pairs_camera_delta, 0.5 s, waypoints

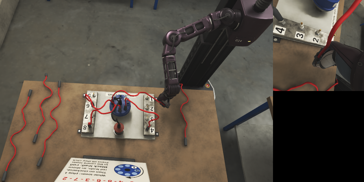R 179 91 1264, 38 62 68, -79 -17 60, 10, tips 9 26 106, 18 49 107, 2 48 107, -8 33 56, -18 33 50. Base. Camera 2069, 8 -44 -90

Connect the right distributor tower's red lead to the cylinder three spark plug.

position x=+0 y=-15 z=-51 rotation rx=-7.2 ry=-18.5 rz=-8.0 grip=-10 thumb thumb_x=+0 thumb_y=+18 thumb_z=-5 index index_x=-1 index_y=-7 index_z=-2 middle middle_x=+1 middle_y=-11 middle_z=-6 ring ring_x=+0 ring_y=+0 ring_z=+0 little little_x=+0 little_y=+0 little_z=+0 | base forward=+0 left=+0 turn_left=+0.0
